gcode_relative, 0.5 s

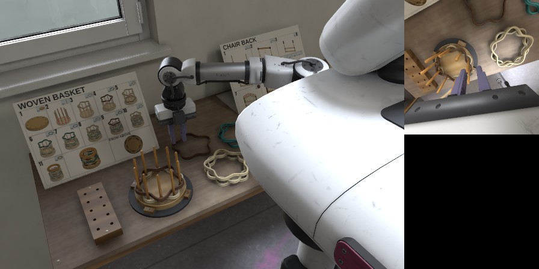R 733 80 182, 0 0 -100, -13 -99 0, 23. Base. Camera -59 389 813, 72 -36 -59, -47 -88 -5

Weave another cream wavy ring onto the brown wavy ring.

G91 G1 X-20.6 Y-75.5 Z-41.5 A-0.2 B0.4 C18.3 S23.0
